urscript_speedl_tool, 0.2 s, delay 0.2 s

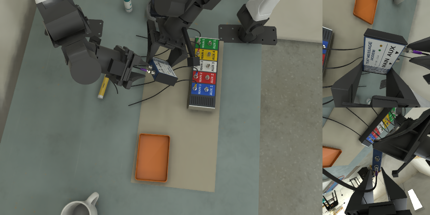R -51 701 311, 84 54 -5, 36 -48 80, 27. L -14 763 350, -51 78 -36, -85 -53 5, 60. Camera 929, -1 96 29, 100 1 0

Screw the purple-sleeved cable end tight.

speedl(in_tool([-0.001, -0.006, 0.008, -0.03, 0.00, -2.21]), a=5) # right
rq_move(164) # right
speedl(in_tool([0.000, 0.000, 0.000, 0.00, 0.00, 0.00]), a=5) # left
rq_move(87) # left
